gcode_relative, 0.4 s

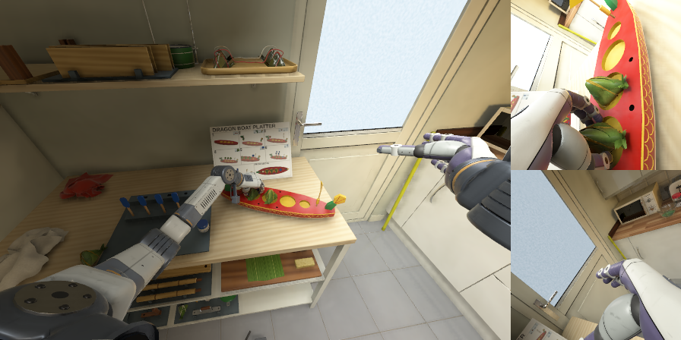R 540 -111 488, 71 62 -34, 67 -75 1, 96, tips 15 -12 123, 21 106 124, 4 106 125, -13 107 122, -28 104 102. L 688 292 60, 33 11 -94, -64 76 -13, 38, tips 14 -19 125, 24 -74 126, 6 -70 126, -10 -43 56, -22 -42 51. Base. Head 24 38. Camera 129 35 672, 72 32 -62, 40 -91 0

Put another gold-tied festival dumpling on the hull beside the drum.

T2 G91 G1 X1.3 Y-1.5 Z2.0 A0.0 B0.0 C0.0 S39.9
T2 M100 (thumb) -1.5 13.8 1.7
T2 M100 (index) 0.9 -9.4 1.1
T2 M100 (middle) 0.0 -7.0 1.5
